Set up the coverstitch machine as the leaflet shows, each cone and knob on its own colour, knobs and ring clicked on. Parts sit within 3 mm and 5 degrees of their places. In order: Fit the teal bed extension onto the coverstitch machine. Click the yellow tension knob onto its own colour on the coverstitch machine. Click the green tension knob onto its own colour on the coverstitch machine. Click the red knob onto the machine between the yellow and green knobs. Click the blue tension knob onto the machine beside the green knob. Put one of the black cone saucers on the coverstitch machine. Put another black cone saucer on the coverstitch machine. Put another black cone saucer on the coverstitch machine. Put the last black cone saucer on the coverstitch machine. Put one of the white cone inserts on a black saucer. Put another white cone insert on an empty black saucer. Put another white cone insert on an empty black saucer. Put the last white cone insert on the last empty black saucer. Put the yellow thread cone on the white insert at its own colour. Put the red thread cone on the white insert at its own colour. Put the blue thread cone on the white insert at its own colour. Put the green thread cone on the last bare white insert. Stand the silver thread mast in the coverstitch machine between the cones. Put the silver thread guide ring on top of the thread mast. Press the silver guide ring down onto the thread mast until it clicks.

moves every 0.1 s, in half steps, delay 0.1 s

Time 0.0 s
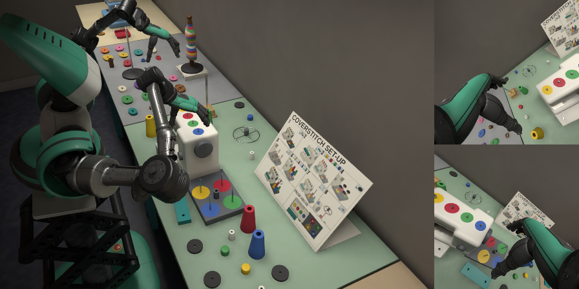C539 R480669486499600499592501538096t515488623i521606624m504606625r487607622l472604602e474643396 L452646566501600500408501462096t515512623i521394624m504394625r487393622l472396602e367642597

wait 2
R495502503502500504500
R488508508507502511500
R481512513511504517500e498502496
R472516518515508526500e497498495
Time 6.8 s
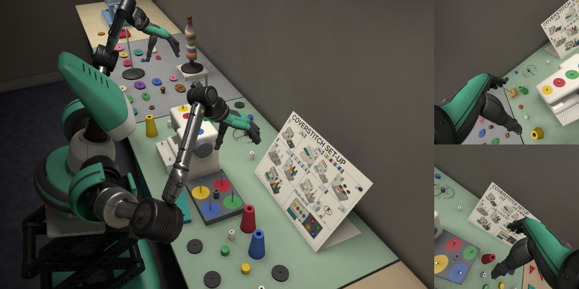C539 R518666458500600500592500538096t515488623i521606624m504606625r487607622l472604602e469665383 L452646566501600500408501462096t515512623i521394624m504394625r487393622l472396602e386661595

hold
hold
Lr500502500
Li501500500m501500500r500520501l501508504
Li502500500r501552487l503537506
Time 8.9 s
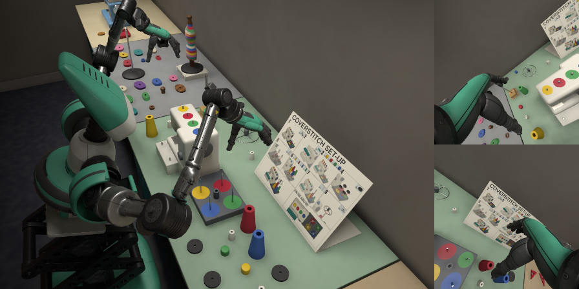C539 R528670462499600500593501538096t515488623i521606624m504606625r487607622l472604602e474666388 L452646566501600500408501462096t515512623i524395624m506394625r490460566l479461559e386661595

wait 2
B496501500
B486503501
B470506503
B456508504
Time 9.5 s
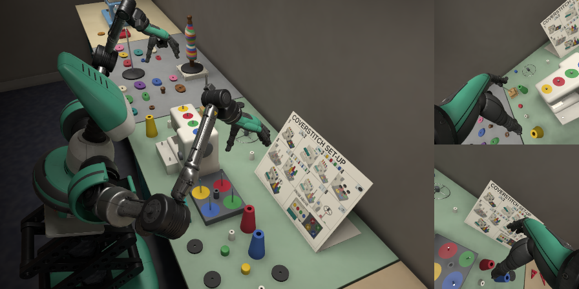C539 R526671462499600500593501538096t515488623i521606624m504606625r487607622l472604602e472666387 L450647566500600500408500462096t515512623i524395624m506394625r490460566l479461559e384661595

B445510505
B441512505
B442512505
B449510505
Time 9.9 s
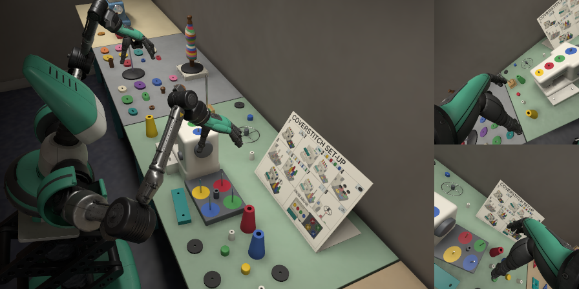C539 R505669459500600500592500539096t515488623i521606624m504606625r487607622l472604602e452666384 L428646563501600500408501461096t515512623i524395624m506394625r490460566l479461559e362661590

B460507504
B475505502
hold
hold
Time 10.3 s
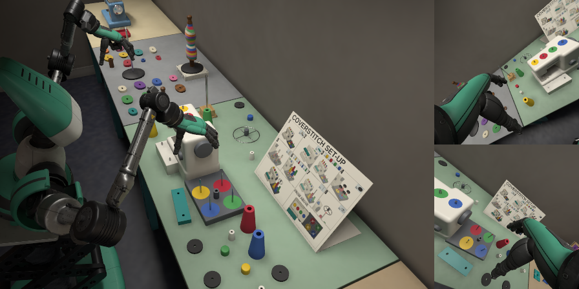C539 R487669457500600500592500540096t515488623i521606624m504606625r487607622l472604602e436666382 L409646560501600500409501460096t515512623i524395624m506394625r490460566l479461559e344661587

hold
hold
hold
hold
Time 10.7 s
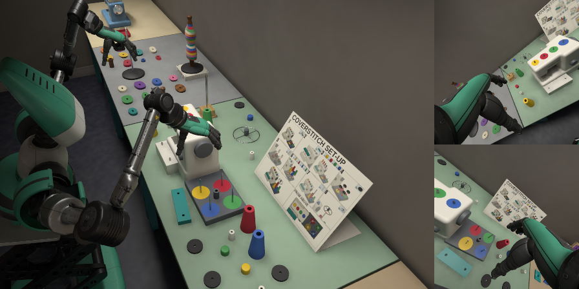C539 R489670458499600500592501540096t515488623i521606624m504606625r487607622l472604602e436666382 L411647560500600500409500460096t515512623i524395624m506394625r490460566l479461559e344661587

hold
hold
hold
hold
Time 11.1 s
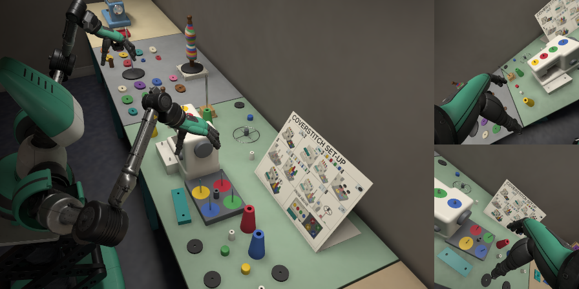C539 R488670458500600500592501540096t515488623i521606624m504606625r487607622l472604602e436666382 L411646560501600500409501460096t515512623i524395624m506394625r490460566l479461559e344661587

L515508489500506500500t500499500i500503501m500501500
L535520477500512500500t500494501i500510501m500507500
L552530466500516500500t500489501i500515501m500512500
L560534457500516500500t500486501i500512500m500512500
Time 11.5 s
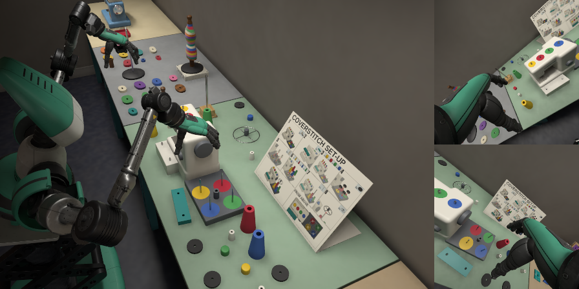C539 R488670458500600500592500540096t515488623i521606624m504606625r487607622l472604602e436666382 L415649557501600500407500465094t515509624i524402626m506398625r490460566l479461559e346662587

L569538446500516500500t500488500i500503500m500511500
L574542437500514500500t500495500i500503500m500505500e548496486
L576544428500510500500t500498500i500501500m500501500e551492480
L574542421500506497500t500490500i500507500m500504500r500499499l500500499
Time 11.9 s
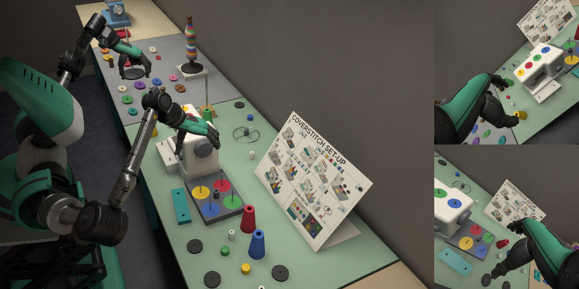C539 R488670458500600500592500540096t515488623i521606624m504606625r487607622l472604602e436666382 L427656548500600500404500474071t515496624i524409626m506410625r490460566l479461559e354662585

L570540417500504497500t500498500i500501500m500502500r500499500l501500500
L565536414t500493500i500503500m500504500l501500500
L559534408t500504500i500498500m501500500l500500501
L554536404e562484451
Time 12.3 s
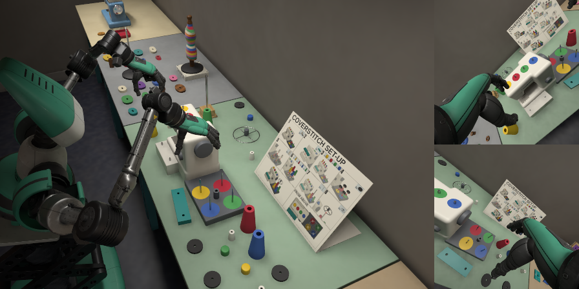C539 R488670458500600500592500540096t515488623i521606624m504606625r487607622l472604602e436666382 L443665529500600500403500477062t515490624i524413626m506412625r490460566l479461559e367660579

L551536402m500499500e557484448
L547538404e556486443
L546540402500502500500e556496443
L543542403500504500500e554498439
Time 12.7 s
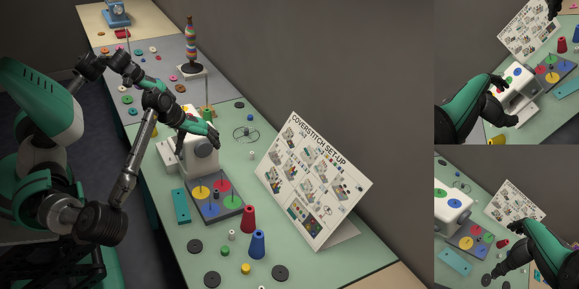C539 R488670457500600500592501540096t515488623i521606624m504606625r487607622l472604602e436666382 L453673509500600500403500477067t515494624i524412626m506412625r490459566l478461560e379657569

L537546400498506499500e550502440
L530550402e546504439
L528558408498504499500
L525568414
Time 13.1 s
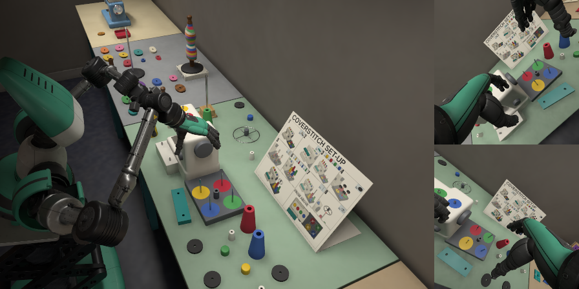C539 R488670457500600500592500540096t515488623i521606624m504606625r487607622l472604602e436666382 L460681492500600500402500480067t515494624i524412626m506412625r490459566l478461560e390657556

L528580424500500500500
L527588434500498500500
L525594443500496500500e530530458
L523598448498496499500e529530456
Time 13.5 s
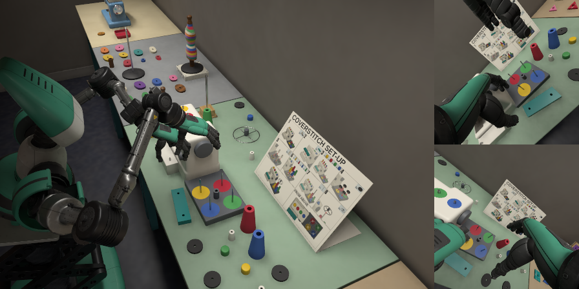C539 R488670457500600500592500540096t515488623i521606624m504606625r487607622l472604602e436666382 L466700474499600500402499480067t515494624i524412626m506412625r490459566l478461560e398662545

L520596454500494497500e525532461
L518596460e525536464
L516582466500496500500e520540470
L510572472e522554477
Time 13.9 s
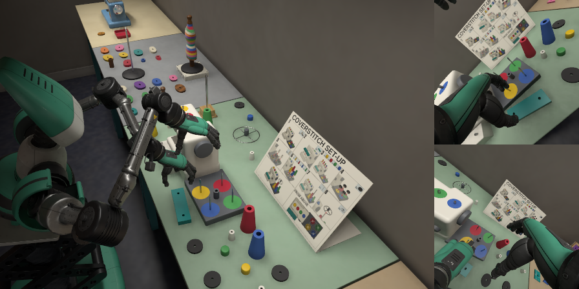C539 R488670457500600500592500540096t515488623i521606624m504606625r487607622l472604602e436666382 L470719465500600500403500477067t515494624i524412626m506412625r490459566l478461560e404669536

L508556478e518550481
L506542484e513542488
L504522493e507526495
L500508497
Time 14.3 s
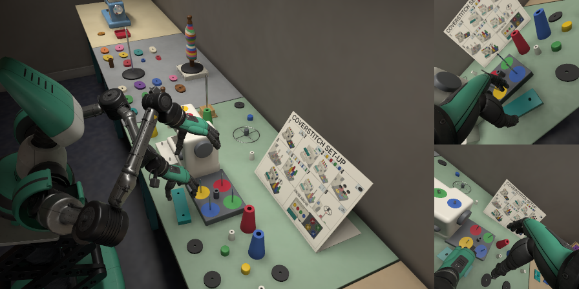C539 R488670457500600500592500540096t515488623i521606624m504606625r487607622l472604602e436666382 L472730461499600500403500476067t515494624i524412626m506412625r490459566l478461560e407678532

hold
hold
hold
L497518500500498500500
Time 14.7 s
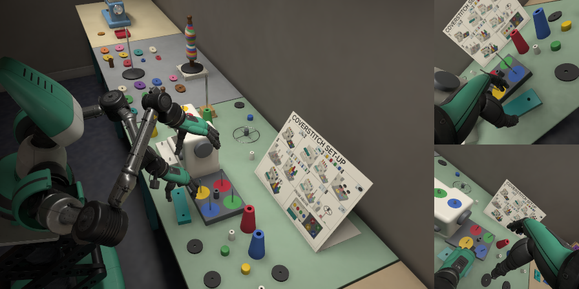C539 R488670457500600500592500540096t515488623i521606624m504606625r487607622l472604602e436666382 L472730461500600500403500476067t515494624i524412626m506412625r490459566l478461560e408680532

L496536499e506526500
L496552499e507546504
L496556499e507554504
L497552500e505554504
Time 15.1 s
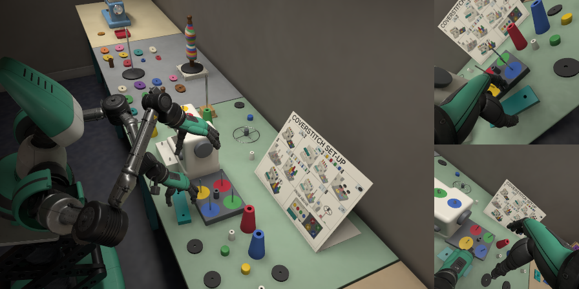C539 R488670457500600500592500540096t515488623i521606624m504606625r487607622l472604602e436666382 L472737461500600500403500476067t515494624i524412626m506412625r490459566l478461560e409684532

L497544500e503542503
L499536502e502532501
L500538503m500497501e502530501
L503536503e500526500
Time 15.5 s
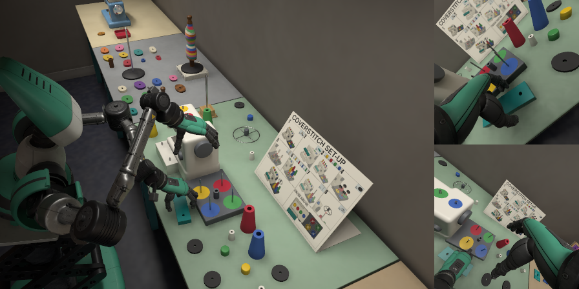C539 R487669457500600500592500540096t515488623i521606624m504606625r487607622l472604602e436666382 L471743460503600501403504476067t515494624i524412626m506413624r490459566l478461560e409692532

hold
hold
Lm501498502
L503532505497500513500m501498503
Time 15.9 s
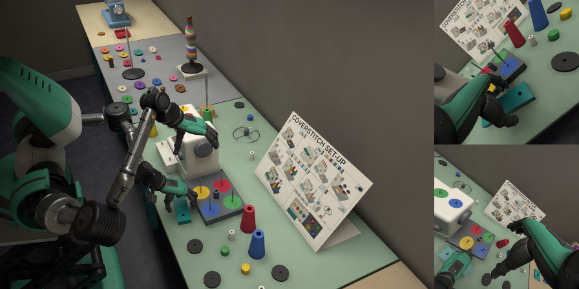C539 R487669457500600500592500540096t515488623i521606624m504606625r487607622l472604602e436666382 L471743460506600501403506475067t515494624i524412626m506412624r490459566l478461560e409694532

hold
hold
Lm501499502
hold
Lm502499502
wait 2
L505510504
L505488504
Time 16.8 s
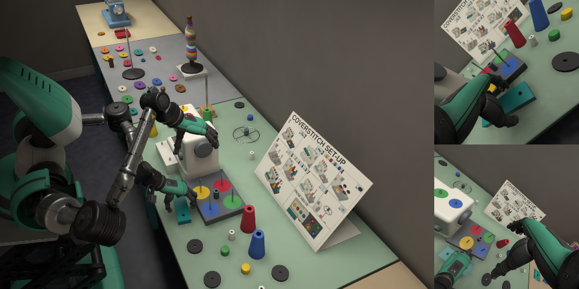C539 R487669457500600500592500540096t515488623i521606624m504606625r487607622l472604602e436666382 L471743460507600502403507475067t515494624i524412626m507412625r490459566l478461560e409694533

L506462502
L504440501
L500436500m499499499
L498450499m499500498e498472496
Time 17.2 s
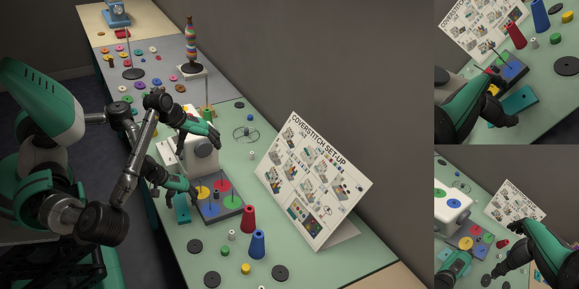C539 R489670457499600500592501540096t515488623i521606624m504606625r487607622l472604602e436666382 L472739461502600501403502475068t515494624i524412626m508411627r490459566l478461560e409691532

L500474500m499501498
hold
L500500500
hold
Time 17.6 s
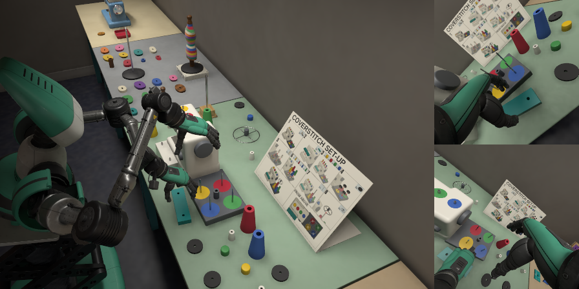C539 R488670457500600500592500540096t515488623i521606624m504606625r487607622l472604602e436666382 L472730461500600500403500475067t515494624i524412626m507412625r490459566l478461560e409688532

hold
L500500500
L500504500
L500518500
L497536500
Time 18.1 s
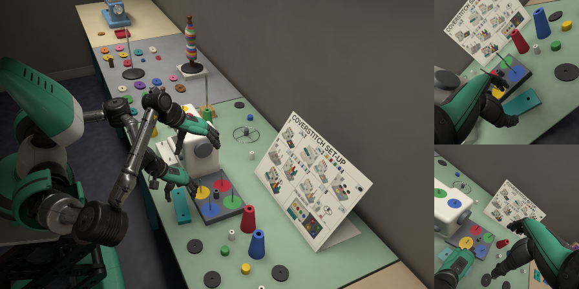C539 R488670457500600500592500540096t515488623i521606624m504606625r487607622l472604602e436666382 L472731461500600500403500475067t515494624i524412626m507412625r490459566l478461560e409688532

L497552500
L497558500
L500552500
L500544500
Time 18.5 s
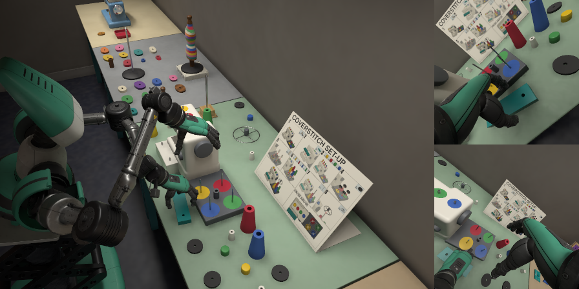C539 R488670457500600500592500540096t515488623i521606624m504606625r487607622l472604602e436666382 L471741461500600500403500475067t515494624i524412626m507412625r490459566l478461560e409692532

L500534500
L499536502m500497501
L502534501
L503532503m500498502
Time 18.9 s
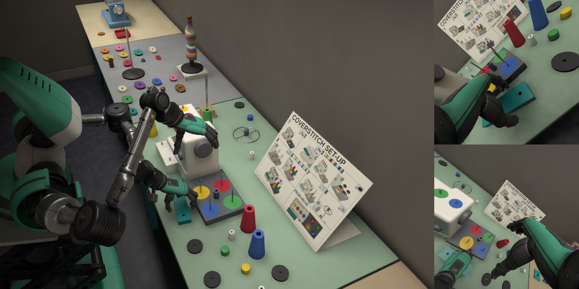C539 R487669457500600500592500540096t515488623i521606624m504606625r487607622l472604602e436666382 L471743460505600501403505475067t515494624i524412626m506412624r490459566l478461560e409694532

hold
Lm501499503
hold
hold
hold
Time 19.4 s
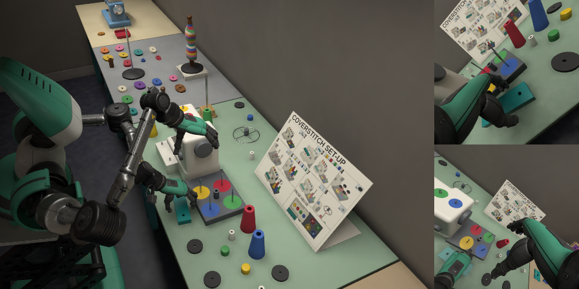C539 R487669457500600500592500540096t515488623i521606624m504606625r487607622l472604602e436666382 L471743460506600502403506475067t515494624i524412626m506412625r490459566l478461560e409694532

hold
Lm501499503
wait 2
L505510504e500496500
L505488504m501499501
L506462502
L504440501
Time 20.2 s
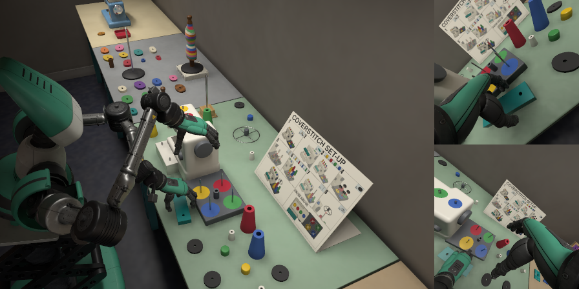C539 R487669457500600500592500540096t515488623i521606624m504606625r487607622l472604602e436666382 L471743460505600502403505475067t515494624i524412626m507412627r490459566l478461560e409693532

L500436500m500499499
L497452500m499500498
L500474500
hold
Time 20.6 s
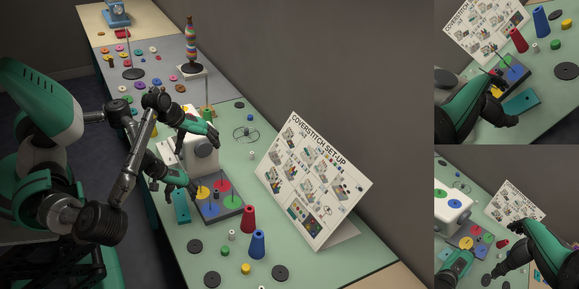C539 R488669457500600500592500540096t515488623i521606624m504606625r487607622l472604602e436666382 L471731460501600500403501475068t515494624i524412626m507411626r490459566l478461560e409689532

hold
L498500499
hold
hold
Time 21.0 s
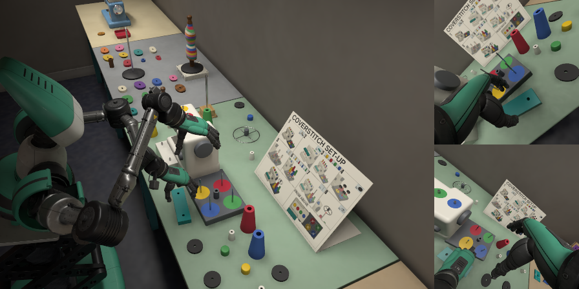C539 R488670457500600500592500540096t515488623i521606624m504606625r487607622l472604602e436666382 L472730460500600500403500475068t515494624i524412626m506411625r490459566l478461560e409688532

L500520500
L499538502
L497554500e502518504
L497556500
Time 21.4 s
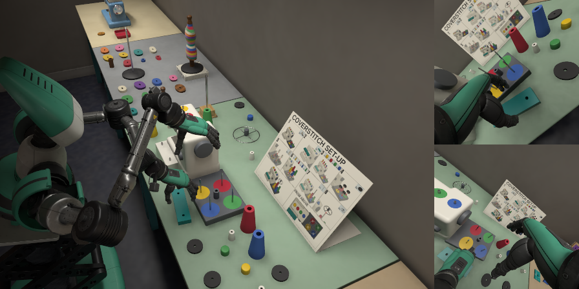C539 R488670457500600500592500540096t515488623i521606624m504606625r487607622l472604602e436666382 L471734460500600500403500476068t515494624i524412626m506411625r490459566l478461560e409690532

L499552502
L499542502
L499534502m500499500
L500536503
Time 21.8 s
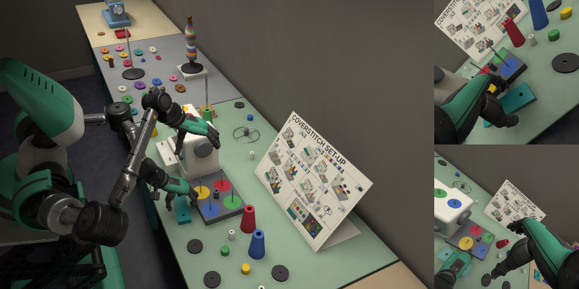C539 R488669457500600500592500540096t515488623i521606624m504606625r487607622l472604602e436666382 L471742460501600500403501476067t515494624i524412626m506413625r490459566l478461560e409693533

L503534503
hold
Lm501499502
hold
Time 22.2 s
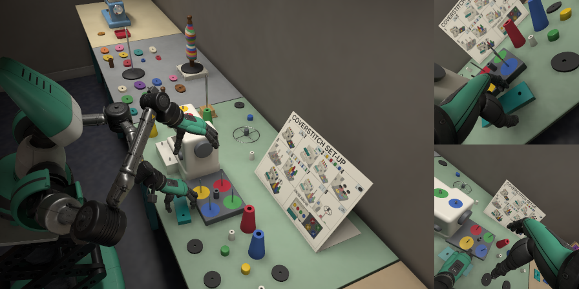C539 R487669457500600500592500540096t515488623i521606624m504606625r487607622l472604602e436666382 L471743460505600501403505475067t515494624i524412626m506412624r490459566l478461560e409694532

Lm501499503
hold
Lm501499503
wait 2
L505510504m502499502
L505486504
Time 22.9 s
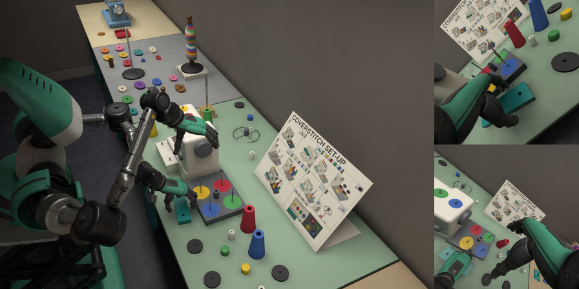C539 R487669457500600500592500540096t515488623i521606624m504606625r487607622l472604602e436666382 L471743460506600502403506475067t515494624i524412626m506412626r490459566l478461560e409694532

L506462502e498480499
L504440501e497468497
L498436499m499500499
L496452499m499500498
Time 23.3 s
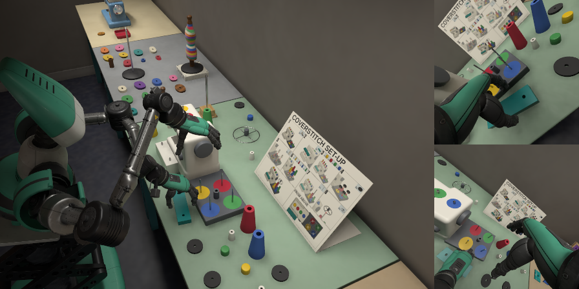C539 R489670458500600500592501540096t515488623i521606624m504606625r487607622l472604602e436666382 L472737461501600501403501475068t515494624i524412626m508411627r490459566l478461560e409690532

L500474500
hold
hold
hold
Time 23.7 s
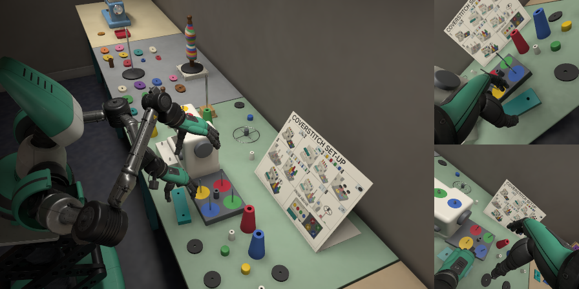C539 R488670457500600500592500540096t515488623i521606624m504606625r487607622l472604602e436666382 L471730460500600500403500475068t515494624i524412626m507411626r490459566l478461560e409688532

hold
L500518500
L499538502
L497554500
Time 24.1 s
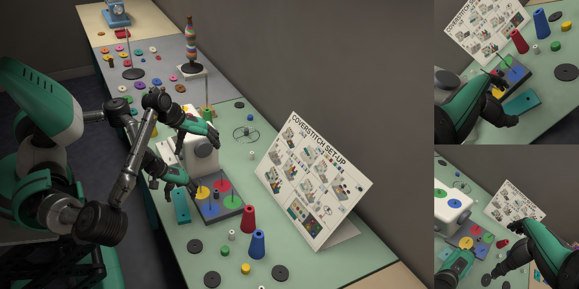C539 R488669457500600500592500540096t515488623i521606624m504606625r487607622l472604602e436666382 L472731460500600500403500475068t515494624i524412626m507411625r490459566l478461560e409688532

L497556500
L499552502
L499544502e502514501
L500534500
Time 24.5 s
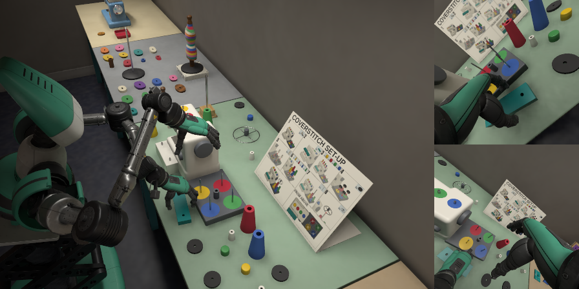C539 R488670457500600500592500540096t515488623i521606624m504606625r487607622l472604602e436666382 L471742461500600500403500476067t515494624i524412626m507412625r490459566l478461560e409694532

L500536503
L503534503m500499501
hold
Lm500499502
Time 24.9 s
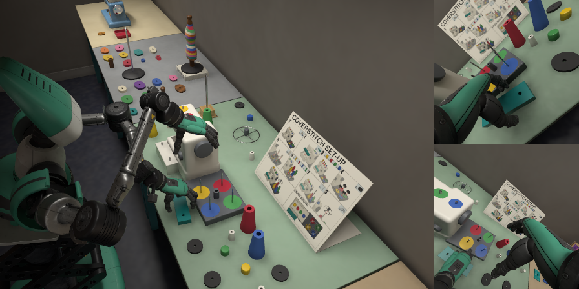C539 R487669457500600500592500540096t515488623i521606624m504606625r487607622l472604602e436666382 L471743460505600501403505475067t515494624i524412626m506412624r490459566l478461560e409693532

hold
hold
Lm500499503
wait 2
L503508505
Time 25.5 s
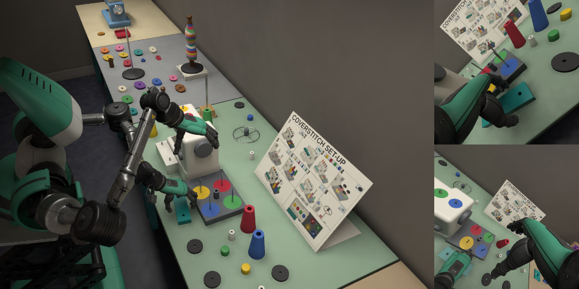C539 R487669457500600500592500540096t515488623i521606624m504606625r487607622l472604602e436666382 L471743460506600502403506475067t515494624i524412626m506412625r490459566l478461560e409693532

L503486505
L505460504
L503440503
L500438500m500499499
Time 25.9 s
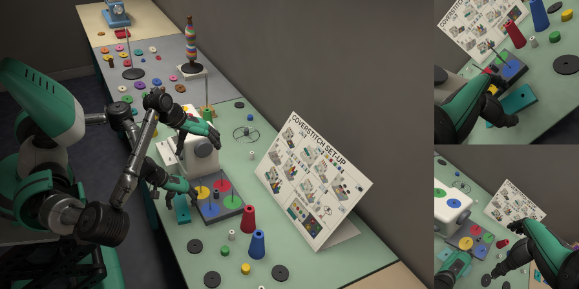C539 R489670458499600500592501540096t515488623i521606624m504606625r487607622l472604602e436666382 L472738461501600501403501475068t515494624i524412626m506412627r490459566l478461560e409692533

L498452499e497474497
L501474498m500500499
Lm500500499
L500500500
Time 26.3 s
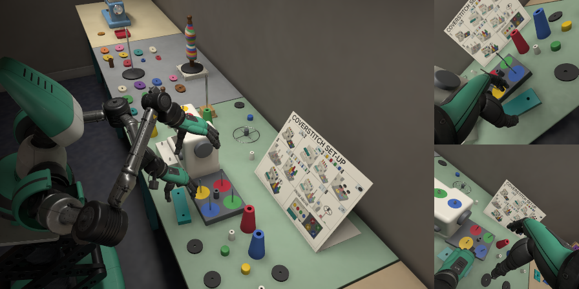C539 R488669457500600500592500540096t515488623i521606624m504606625r487607622l472604602e436666382 L472730460500600500403500475068t515494624i524412626m506411626r490459566l478461560e409688532

hold
hold
L498518499
L497538500
L497554500
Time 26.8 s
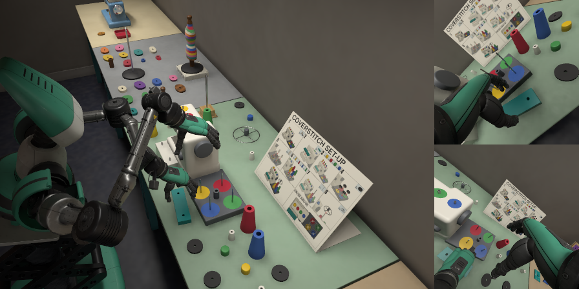C539 R488669457500600500592500540096t515488623i521606624m504606625r487607622l472604602e436666382 L471731460500600500403500475068t515494624i524412626m506411625r490459566l478461560e409688532

L499556502
L499552502
L499544502
L500534500
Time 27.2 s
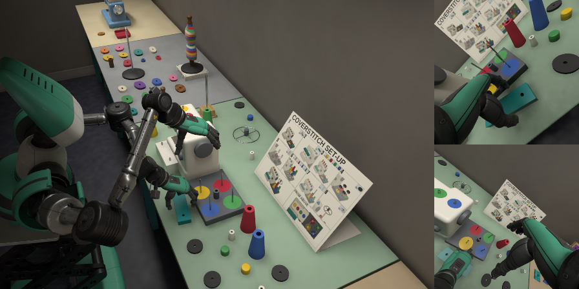C539 R488670457500600500592500540096t515488623i521606624m504606625r487607622l472604602e436666382 L471742460500600500403500475067t515494624i524412626m506412625r490459566l478461560e409693532

L500536503e500508500
hold
hold
L505530504m501499502
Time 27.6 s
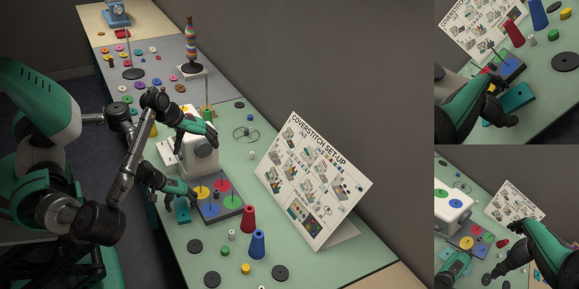C539 R487669457500600500592500540096t515488623i521606624m504606625r487607622l472604602e436666382 L471743460505600501403505476068t515494624i524412626m506412624r490459566l478461560e409693532

hold
Lm501499503
hold
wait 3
L503508503m501498502
